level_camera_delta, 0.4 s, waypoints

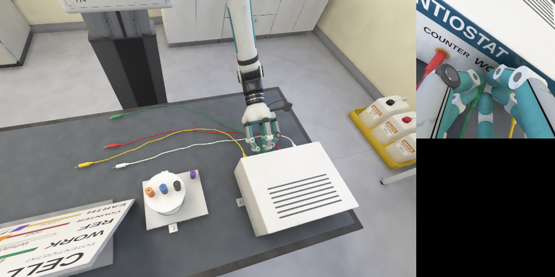R 214 530 278, 20 47 -86, -96 27 -8, 16, tips 0 -15 146, 14 -4 147, 9 12 146, -10 14 148, -16 -5 148. Base. Camera 1444, 6 86 51, 100 -6 0

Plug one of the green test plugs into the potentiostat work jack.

R503499489499500500497t500500500i500500500m500500500r501476488l514519488 B500500500
